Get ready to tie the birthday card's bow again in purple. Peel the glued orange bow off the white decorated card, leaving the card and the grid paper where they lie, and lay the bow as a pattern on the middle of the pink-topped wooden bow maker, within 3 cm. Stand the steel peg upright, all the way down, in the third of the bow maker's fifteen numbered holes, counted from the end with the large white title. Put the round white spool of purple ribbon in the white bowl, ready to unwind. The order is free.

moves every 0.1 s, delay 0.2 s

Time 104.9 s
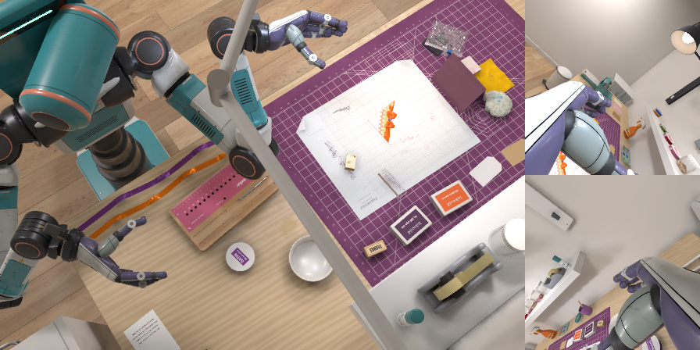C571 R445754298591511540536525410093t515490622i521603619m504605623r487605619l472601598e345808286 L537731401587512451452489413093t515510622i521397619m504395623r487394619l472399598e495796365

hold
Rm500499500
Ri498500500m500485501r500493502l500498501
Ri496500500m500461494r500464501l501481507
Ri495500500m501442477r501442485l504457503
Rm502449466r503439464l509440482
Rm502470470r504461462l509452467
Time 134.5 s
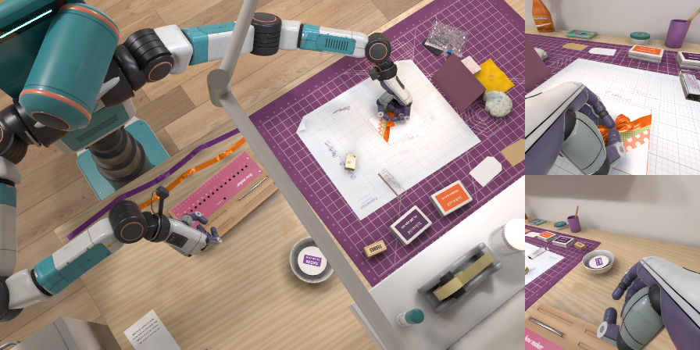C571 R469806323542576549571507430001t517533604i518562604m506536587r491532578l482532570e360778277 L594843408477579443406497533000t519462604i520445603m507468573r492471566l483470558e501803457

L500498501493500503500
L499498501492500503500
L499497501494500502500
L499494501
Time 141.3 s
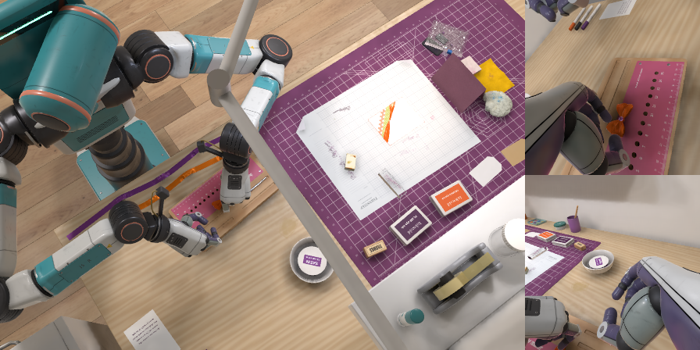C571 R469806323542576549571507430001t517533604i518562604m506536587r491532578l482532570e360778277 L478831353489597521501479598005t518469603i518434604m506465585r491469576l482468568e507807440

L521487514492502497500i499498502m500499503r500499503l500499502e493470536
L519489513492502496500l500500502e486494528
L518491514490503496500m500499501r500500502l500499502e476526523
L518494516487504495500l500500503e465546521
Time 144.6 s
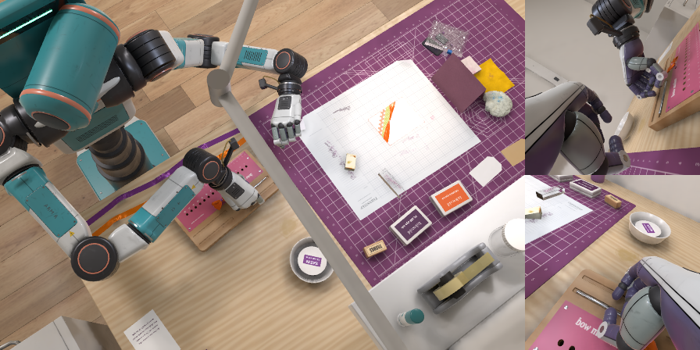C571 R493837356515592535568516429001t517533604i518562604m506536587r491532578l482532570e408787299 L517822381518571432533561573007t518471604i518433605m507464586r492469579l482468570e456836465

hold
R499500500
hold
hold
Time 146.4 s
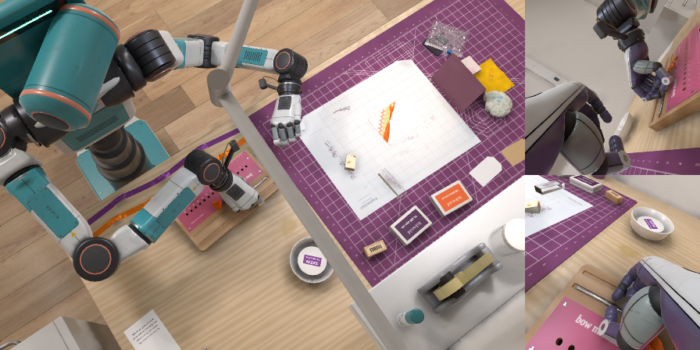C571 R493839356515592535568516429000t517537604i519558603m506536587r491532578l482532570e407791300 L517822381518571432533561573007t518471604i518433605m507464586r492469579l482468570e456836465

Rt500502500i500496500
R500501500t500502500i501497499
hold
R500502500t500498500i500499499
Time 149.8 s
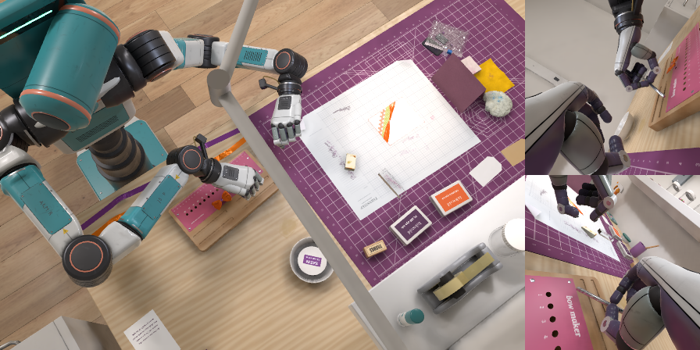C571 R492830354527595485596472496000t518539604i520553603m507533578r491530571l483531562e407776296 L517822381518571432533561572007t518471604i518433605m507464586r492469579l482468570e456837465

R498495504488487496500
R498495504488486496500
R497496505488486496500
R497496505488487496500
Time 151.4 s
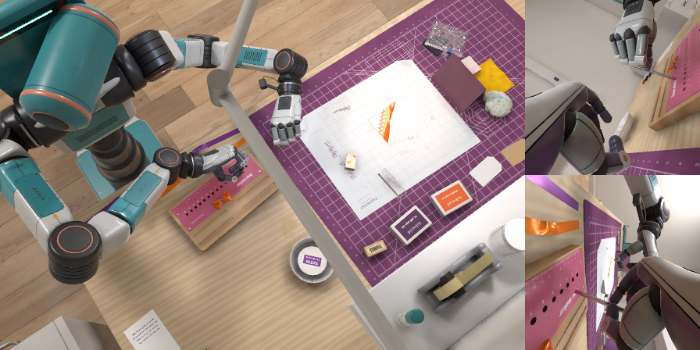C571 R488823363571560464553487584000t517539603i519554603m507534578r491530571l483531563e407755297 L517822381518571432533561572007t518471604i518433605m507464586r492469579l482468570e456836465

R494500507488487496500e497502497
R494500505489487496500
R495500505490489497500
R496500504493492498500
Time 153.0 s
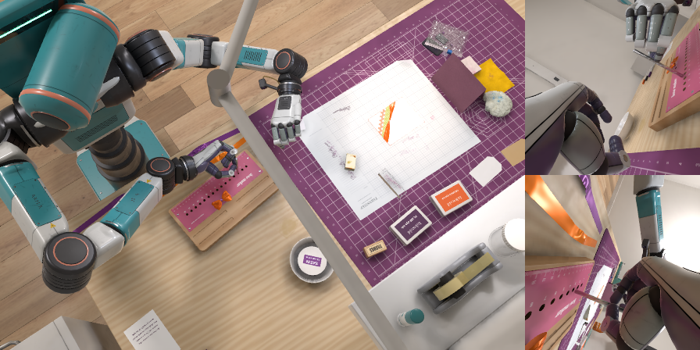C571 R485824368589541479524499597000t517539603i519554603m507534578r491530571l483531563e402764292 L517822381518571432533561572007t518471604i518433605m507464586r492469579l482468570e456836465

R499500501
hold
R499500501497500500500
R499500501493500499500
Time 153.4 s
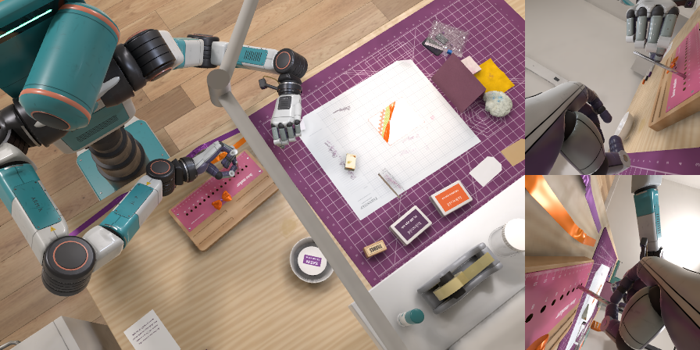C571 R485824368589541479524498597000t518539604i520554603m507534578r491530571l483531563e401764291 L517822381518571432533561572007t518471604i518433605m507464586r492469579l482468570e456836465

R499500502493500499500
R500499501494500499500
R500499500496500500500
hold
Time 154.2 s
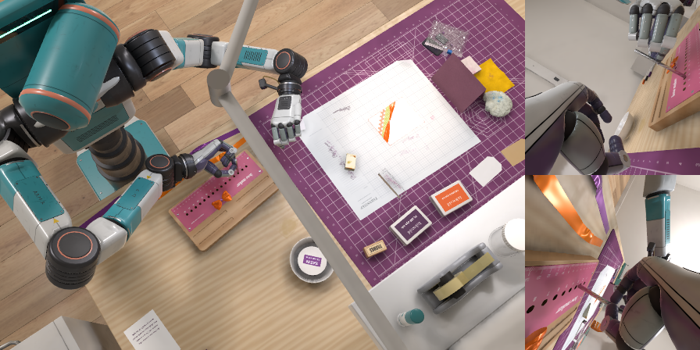C571 R485824368589538475524509597000t518539604i520554603m507534578r491530571l483531563e405759295 L517822381518571432533561573007t518471604i518433605m507464586r492469579l482468570e456836465

R500499500498500500500e500504500
R501499500496500500500e500501499
R500499500497500500500e501499501
R500499500e501498501
hold
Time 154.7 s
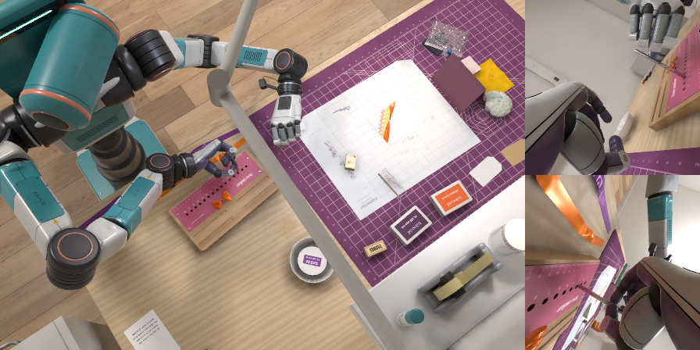C571 R485824368589537474524512596000t518539604i520554603m507534578r491530571l483531563e405759295 L517822381518571432533561573007t518471604i518433605m507464586r492469579l482468570e456836465

hold
hold
R500500500e497509497
R500502499e495511494
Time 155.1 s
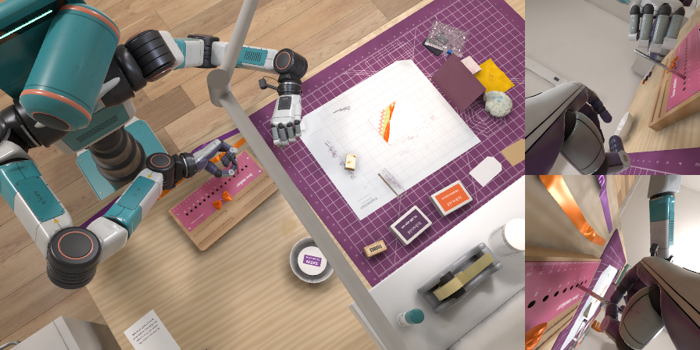C571 R485824368589537473524512596000t518539604i520554603m507534578r491530571l483531563e405759295 L517822381518571432533561573007t518471604i518433605m507464586r492469579l482468570e456836465

R500502499e496509495
R500502500
R500502500
hold
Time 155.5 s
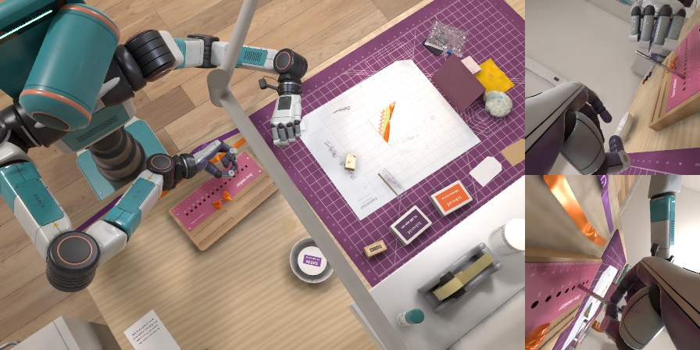C571 R485824367589537474524512596000t518539604i520554603m507534578r491530571l483531563e404763293 L517822381518571432533561573007t518471604i518433605m507464586r492469579l482468570e456837465

hold
hold
R499503501
R499506501
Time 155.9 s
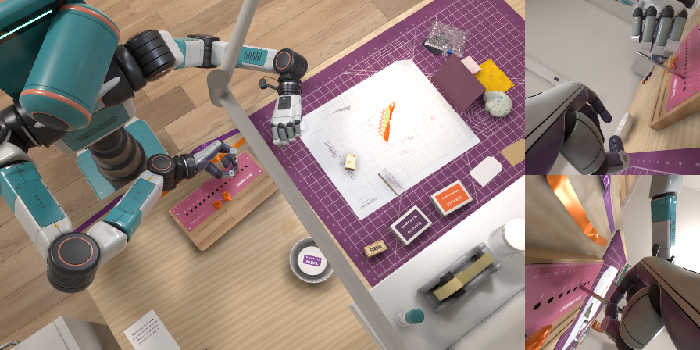C571 R485825367589537473524512596000t518539604i520554603m507534578r491530571l483531563e404764293 L517822381518571432533561572007t518471604i518433605m507464586r492469579l482468570e456837465

R500507500
R500507500
R499506500
R499504500
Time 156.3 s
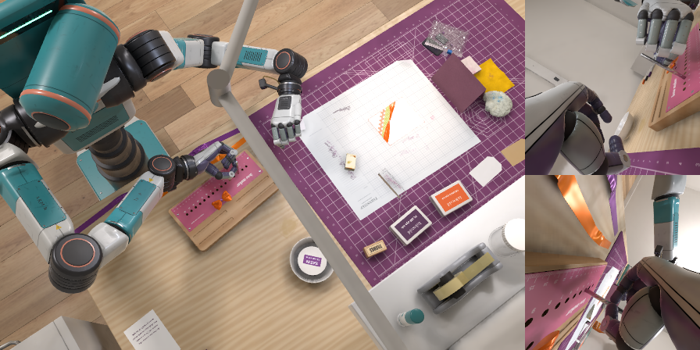C571 R485828368589537473524512596000t518539604i520554603m507534578r491530571l483531563e404766293 L517822381518571432533561573007t518471604i518433605m507464586r492469579l482468570e456837465

hold
hold
hold
Rt500502499i500499500l500500501 L499493508
Rt500499500i500500501r500500499l501500500 L498486518
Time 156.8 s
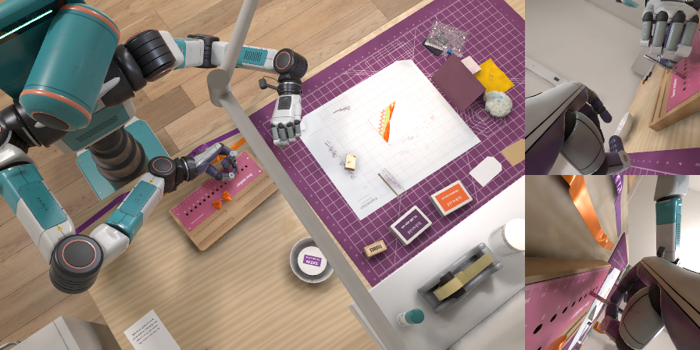C571 R485829367589537473524512596000t518539604i520554602m507534578r491530571l483531563e404768293 L517822381518571432533561573007t518471604i518433605m507464586r492469579l482468570e456837465

Ri500501500r500500501l501500500 L496479527
Rr500500501l501500500 L495475533
Rt500497500i499504500m500500502r500500501l500500502 L495473535
R500498501t500494501i499507501m500501503r500501503l500500504 L496475533
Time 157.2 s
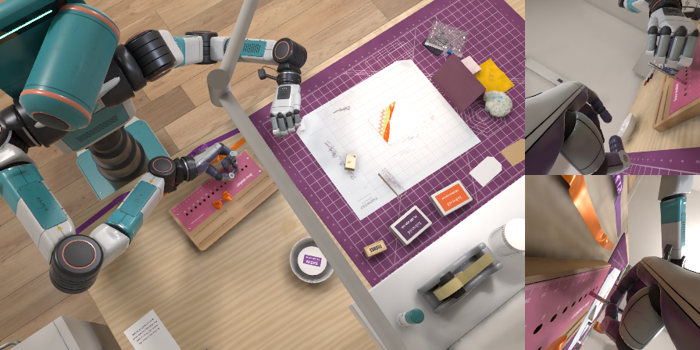C571 R485829367589537473524512596000t518539604i520554603m507534578r492530571l483531562e404768293 L516816388518571432533561573007t518471604i518433605m507464586r492469579l482468570e455835468

R498488501t500491501i499510502m500501505l500500504 L497481525
R496477501t499490501i498511502m500501504r500501503l500500504 L498487517
R498469500500500501500t499490500i499510501m500501503r500501503e498465502 L499493509
R504463499501500503500t500494500i499506501m499501503l500501503
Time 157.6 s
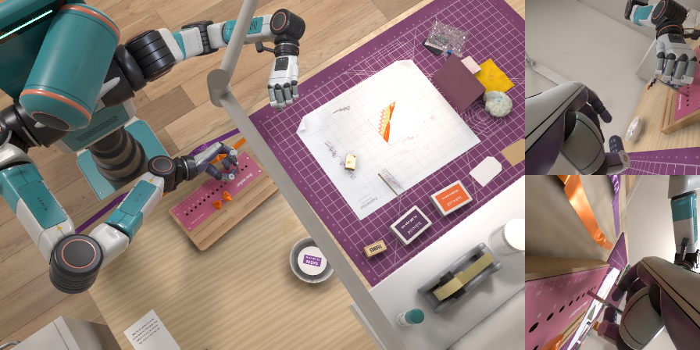C571 R485826368589537474524512596002t518532604i519563604m507534583r492531575l483531566e403763293 L514805402519571432533561573007t518471604i518433605m507464586r492469579l482468570e455830473

R513457496502500507500t500498499m499501503
R520453493503500511500l500501502
R523452493503500511500m500501501l500501502 L499499500
R522455494503500510500
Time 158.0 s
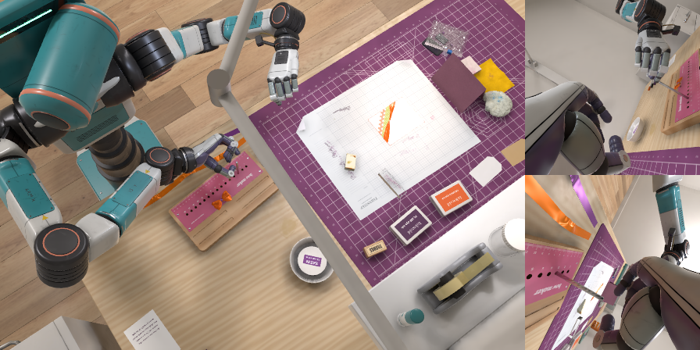C571 R487812367587542474523512597013t517524604i518570605m506535586r492531578l483531569e402747295 L514804404518571432533561572007t518471604i518433605m507464586r492469579l482468570e455830473

R517464495503500508500
R512475497502500506500
R506488498
hold
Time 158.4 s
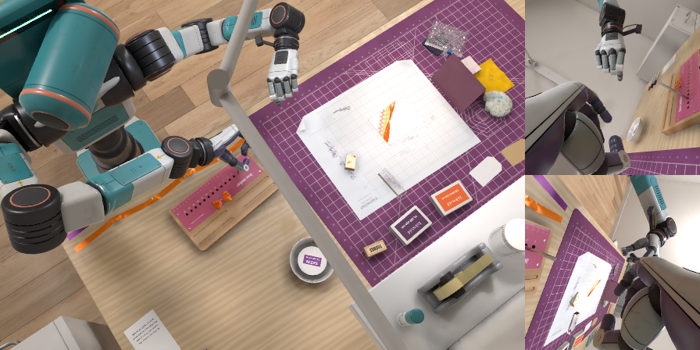C571 R496792364579556477521511597013t517525604i517570606m506536587r492532578l482532570e399718310 L514804404518571432533561572007t518471604i518433605m507464586r492469579l482468570e455830473

R500500500500500500500
hold
hold
hold
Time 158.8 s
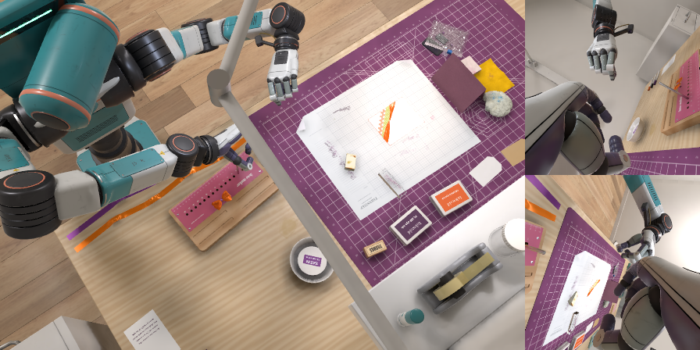C571 R497790363578558477521511597013t517525604i517570606m506536587r492532578l482532570e399717311 L514804403518571432533561573007t518471604i518433605m507464586r492469579l482468570e455830473

hold
hold
hold
hold
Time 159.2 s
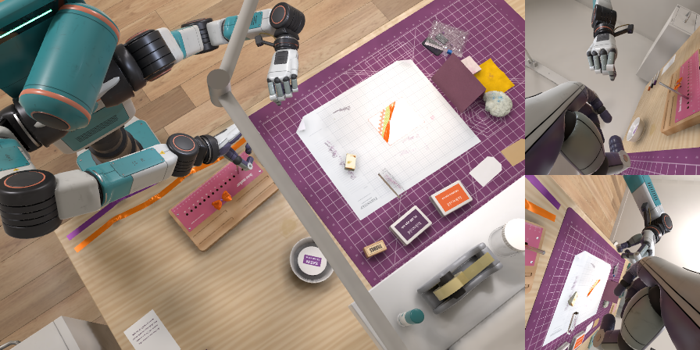C571 R497790364578558477521511597013t517525604i517570606m506536587r492532578l482532570e399717311 L514804404518571432533561572007t518471604i518433605m507464586r492469579l482468570e455830473

hold
hold
hold
hold
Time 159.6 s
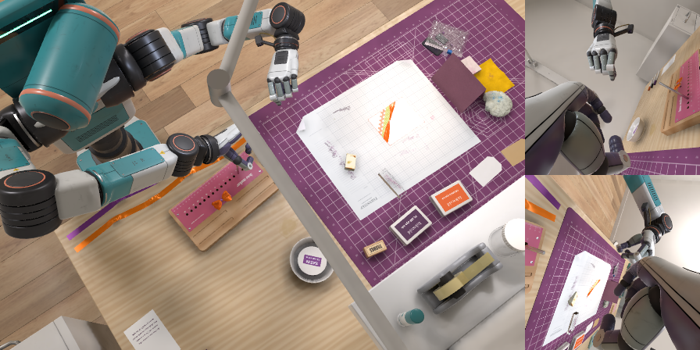C571 R497790364578558477521511597013t517525604i517570606m506536587r492532578l482532570e399717311 L514804404518571432533561572007t518471604i518433605m507464586r492469579l482468570e455830473

done
